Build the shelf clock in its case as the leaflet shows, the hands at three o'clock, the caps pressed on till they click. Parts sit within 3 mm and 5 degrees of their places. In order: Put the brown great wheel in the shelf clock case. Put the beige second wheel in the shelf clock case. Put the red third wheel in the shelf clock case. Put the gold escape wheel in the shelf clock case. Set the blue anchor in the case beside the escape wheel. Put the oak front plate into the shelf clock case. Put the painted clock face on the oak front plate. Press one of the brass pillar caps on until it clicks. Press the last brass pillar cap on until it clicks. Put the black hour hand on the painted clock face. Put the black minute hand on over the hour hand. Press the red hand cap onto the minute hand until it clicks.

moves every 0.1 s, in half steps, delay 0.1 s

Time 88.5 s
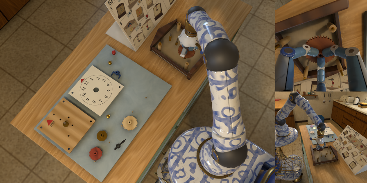C569 R551780406499600500400499496010t500485632i511506632m489506632e554673338

R500516500
R500518500
R500528500
R498538499
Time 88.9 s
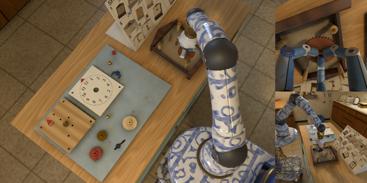C569 R551784406499600500400499496010t500485632i511506632m489506632e554674340

R500544500
R500542500
R500532500
R500522500i493494494m506494495
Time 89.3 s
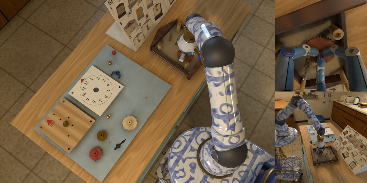C569 R551794406499600500400499496010t500485632i511506632m490506632e553678344

R500512500
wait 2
Rt500503499i496497498m503497498
Rt500501500i499500500m501500500
Rt500499500i501500500m499500500
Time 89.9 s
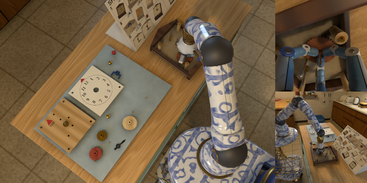C569 R550796406499600500400499496013t500483632i512506632m488506632e553679345

Rt500498500i502501500m498501500
Rt500498500
Rt500497500i503501500m497501500
Rt500494500i506504500m494504500
Rt500496500
Rt500499500
